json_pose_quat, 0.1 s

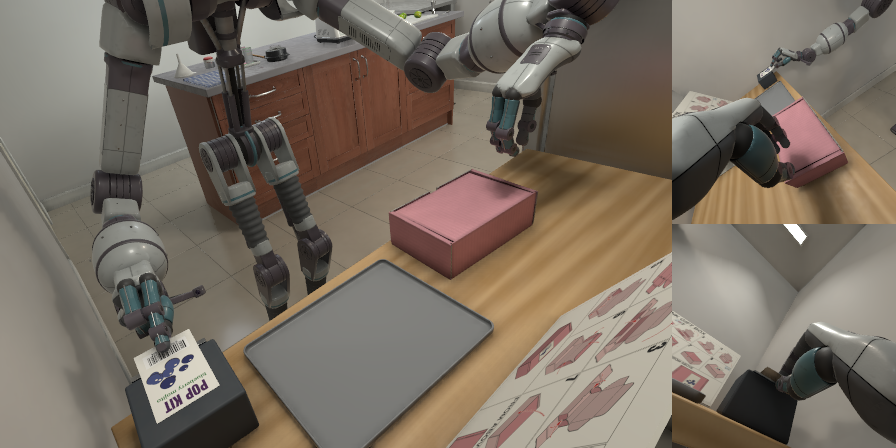R 642 -534 961, 98 -17 -14, 13 -3 99, 0, tips 22 50 153, 25 66 155, 9 54 83. L 770 120 1048, -1 -1 -100, 9 100 -1, 27, tips 21 -34 153, 30 -82 154, 6 -82 155. Base. Camera 1120 -558 1363, -68 49 -54, 65 75 -14
{"right": {"position": [0.642, -0.534, 0.961], "rotation": [0.502, 0.578, 0.483, 0.425], "gripper": 0.000, "thumb": [0.022, 0.050, 0.153], "index": [0.025, 0.066, 0.155], "middle": [0.009, 0.054, 0.083]}, "left": {"position": [0.770, 0.120, 1.048], "rotation": [0.003, -0.043, -0.999, 0.005], "gripper": 0.027, "thumb": [0.021, -0.034, 0.153], "index": [0.030, -0.082, 0.154], "middle": [0.006, -0.082, 0.155]}, "base": [0.000, 0.000, 0.000]}

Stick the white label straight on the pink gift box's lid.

{"right": {"position": [0.646, -0.534, 0.989], "thumb": [0.023, 0.059, 0.150], "index": [0.026, 0.057, 0.152], "middle": [0.009, 0.053, 0.080]}}
